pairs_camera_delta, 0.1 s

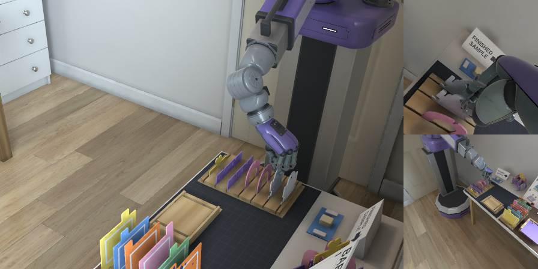R 190 81 1183, -6 84 54, 85 33 -42, 0, tips 15 42 121, 23 54 121, 6 54 122, -9 30 74, -17 31 65. Camera 1494, 5 -84 -54

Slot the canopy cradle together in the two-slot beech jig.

position x=+1 y=-6 z=-4 grip=+1 thumb thumb_x=+1 thumb_y=+8 thumb_z=-3 index index_x=-1 index_y=-4 index_z=-1 middle middle_x=+0 middle_y=-5 middle_z=-2 ring ring_x=+0 ring_y=-1 ring_z=-4 little little_x=+1 little_y=-1 little_z=-4
